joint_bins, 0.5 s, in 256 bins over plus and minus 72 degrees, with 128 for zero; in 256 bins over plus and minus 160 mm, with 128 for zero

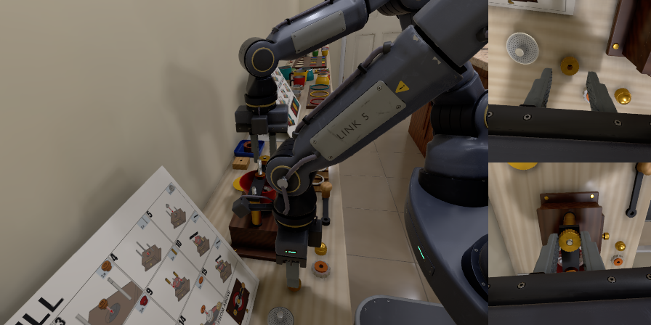R joints -37 44 -17 73 -7 73 112, 517 -21 972, 0 0 -100, -100 -6 0, 27. L joints -25 32 -25 110 -11 43 13, 429 185 853, 0 0 -100, 1 -100 0, 44. Torso joints 460. Base. Camera 394 531 1285, 26 -83 -50, -96 -25 -9

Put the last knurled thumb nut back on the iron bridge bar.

128 128 128 128 128 128 128 39 129 130 128 129 128 125 128 101 128 128 128 128
